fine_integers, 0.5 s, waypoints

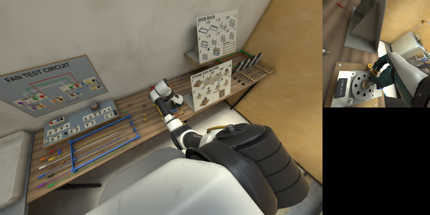R 424 -372 894, 0 0 -100, -46 -89 0, 19, tips 15 30 124, 24 64 126, 6 64 125, -10 41 65, -22 39 59. Base. Head -29 55. Camera 54 -37 1553, 50 -28 -82, -49 -87 0
42406,-37207,89396,-30499,7493,49,1913,1473,2986,12401,2368,6404,12557,632,6393,12492,-1022,4058,6518,-2153,3903,5873,0,0,0,-5074,9578

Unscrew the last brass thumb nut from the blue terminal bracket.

42406,-37207,89396,-31005,-4584,4,0,1971,6679,10667,2064,4383,11784,497,4606,11652,-1022,4069,6225,-2071,3995,5688,3,-25,-6,-5077,9578
